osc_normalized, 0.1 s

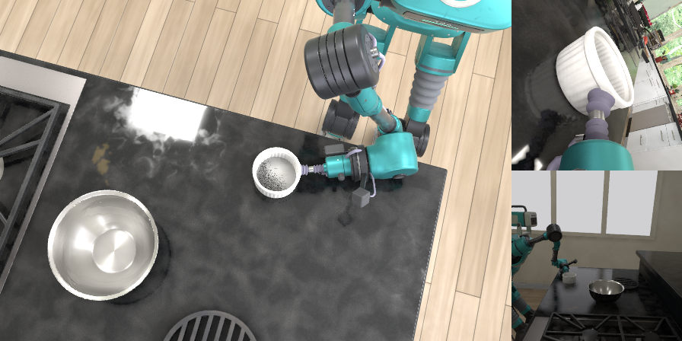R 426 -179 28, 35 -92 -15, -26 -25 93, 0. Camera 734 -176 1060, -27 -7 -96, -27 96 0

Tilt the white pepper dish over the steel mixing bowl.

[0.000, 0.000, 0.000, 0.000, 0.000, 0.000, 1.00]
